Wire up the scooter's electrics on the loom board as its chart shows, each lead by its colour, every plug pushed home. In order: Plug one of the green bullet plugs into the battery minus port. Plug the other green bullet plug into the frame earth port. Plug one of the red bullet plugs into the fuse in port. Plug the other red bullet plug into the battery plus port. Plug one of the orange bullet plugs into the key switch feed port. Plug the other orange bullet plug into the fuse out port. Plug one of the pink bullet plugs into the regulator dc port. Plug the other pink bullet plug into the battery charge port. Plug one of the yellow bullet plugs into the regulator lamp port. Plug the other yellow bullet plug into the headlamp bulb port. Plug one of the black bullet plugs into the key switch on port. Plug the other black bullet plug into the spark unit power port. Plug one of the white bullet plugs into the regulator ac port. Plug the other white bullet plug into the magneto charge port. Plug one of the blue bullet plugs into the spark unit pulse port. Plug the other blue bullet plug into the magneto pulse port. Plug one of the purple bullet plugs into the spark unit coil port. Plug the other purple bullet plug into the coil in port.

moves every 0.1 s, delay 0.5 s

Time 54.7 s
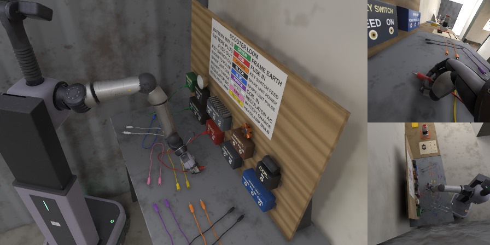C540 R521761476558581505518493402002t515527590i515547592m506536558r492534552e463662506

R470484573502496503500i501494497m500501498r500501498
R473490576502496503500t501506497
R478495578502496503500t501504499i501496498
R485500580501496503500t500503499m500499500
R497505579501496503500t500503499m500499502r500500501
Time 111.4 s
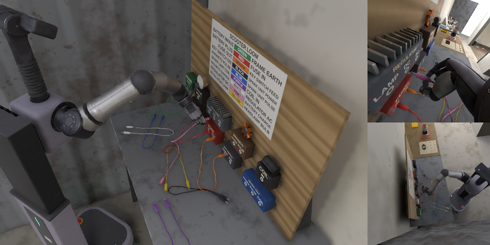C540 R527718506550585516530500405003t515527590i515547592m506537554r492536548e466640468

hold
hold
hold
R502499500499501503500
R505500500498502507500
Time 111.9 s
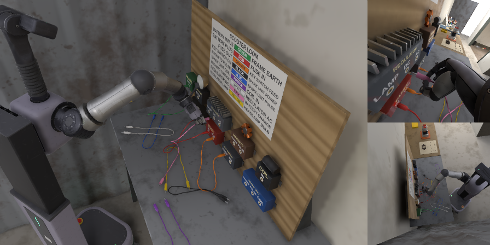C540 R527718506550585516530500405003t515527590i515547592m506537555r492536549e466640468

R507500501497503507500
R506500501498502505500
R505499502
R504499502
R503499502
R503499502
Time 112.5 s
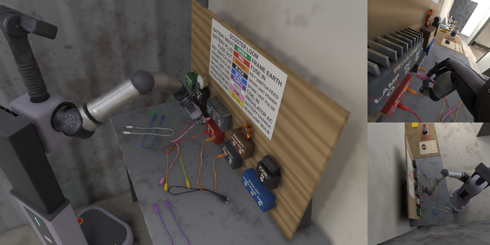C540 R528718506548587515529500404003t515527590i515547592m506537555r492536549e466642469

R503499502
R504498502
hold
Ri501496499r500499501
Rt501504498i501496498r500499500
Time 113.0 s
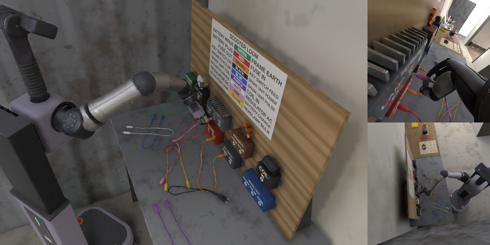C540 R530718507545589513528500404003t515527590i515547592m506537555r492536549e467644470

Rt501505498i501495498m500501499r500500499
Ri501494497
R500500501t502506498m500501498r500501498
Ri501493497
hold
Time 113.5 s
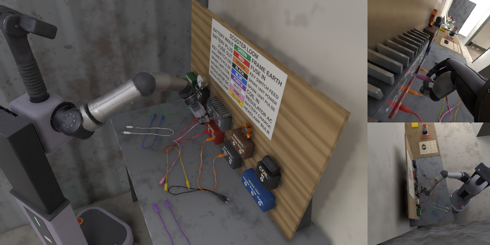C540 R531718507545588513528500404002t514527590i516547592m506537555r492535550e467644471

R500500501500500498500t502509496i502491495
R500500501503500491500t503516492i503485490m500499501r500500501
R500500500505500482500t504523485i505479483
R500500501507499475500t504523485i504479482m500500499r499500500
R499500501508499473500t505524485i505478482r500500499
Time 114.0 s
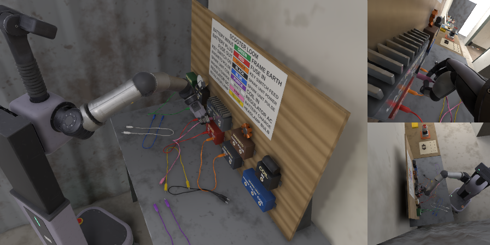C540 R531718507545588513528500404003t514527590i515547592m506538553r492536547e467644471

R501500502506500479500t506524484
R503500503504500487500
R505499504t506524483i506477481
R507499505
R508499506
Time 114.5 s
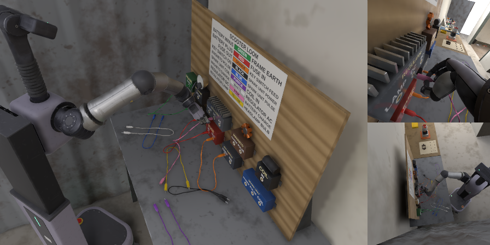C540 R532718507565574518528499404001t513528590i515547592m506538553r491536547e466642472

R507499506
R508499506
R509499507
R510499508
R510500508t506524484i506476479
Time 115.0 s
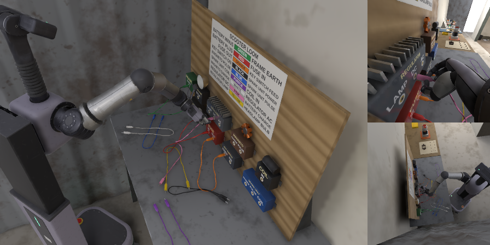C540 R533718508570568520528499404001t513529590i515547593m506538553r491536547e465643474

hold
hold
hold
hold
R502499503
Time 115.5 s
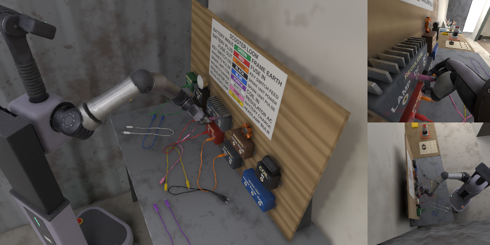C540 R535718509571568520527499404000t511530589i515547593m506538553r491536547e465644475

R499499500
R498499499
R497499499
R497499499
hold
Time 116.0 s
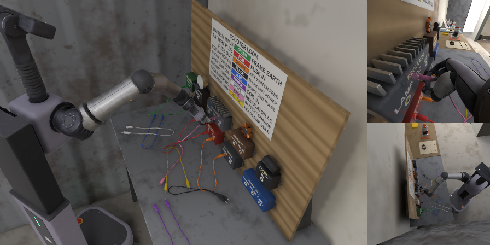C540 R535718509571568520527499404000t511530589i515547593m506538553r491536547e465645476

Rt506521487i505478483
Rt505517491i504482488m500501499r500501499
Rt504512494i503486491
hold
hold
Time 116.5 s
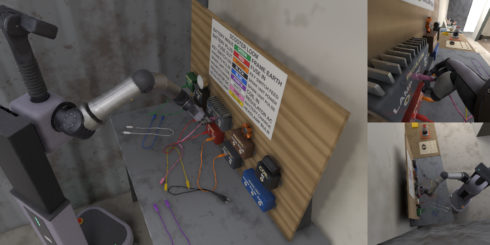C540 R535718509570568520528499404000t512529590i515547593m506538553r491536547e465643475

hold
hold
hold
hold
hold
Ri503487492m500499501r500499501
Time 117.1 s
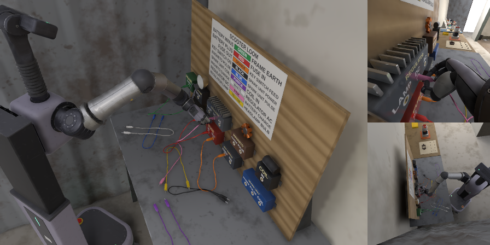C540 R535718509571568520528499404002t512529590i515547593m506539552r491537546e465643474

Rt504508496i502493494m500499503r500498503
Rt503499500i500503498m500498507r500499505
Rt502494501i499509499m500499509r500499506
Rt501493501i498510500r500500506
Ri498508500m500500505r500499506
Ri499503500m499500504r500499506
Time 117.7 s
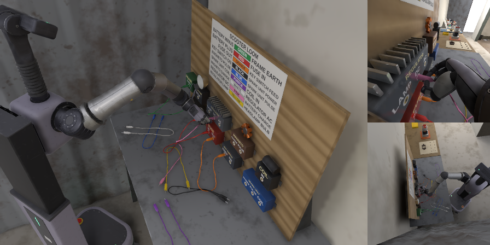C540 R535718509570568520528499404001t512529590i515547593m506538553r492536547e465643474

hold
R498498499i500499500m499501503r500499503
R493493497r500500501
R484486494
R469476490r500500499e488471486
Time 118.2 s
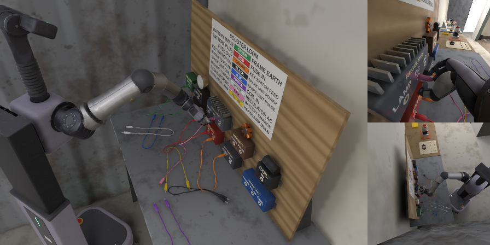C540 R534718509571568520528499404013t514522591i514558592m505536562r492534556e465643475

R454468485m500500499r500500498
R443468481r500500497
R437477476
R438494473
R445508473
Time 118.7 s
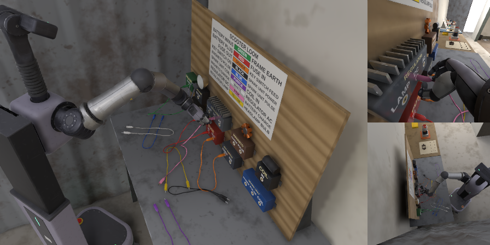C540 R532716508570568520528499404013t514521591i514557592m505537564r492534558e464640472

R461511480
R478508488
hold
hold
R498500500
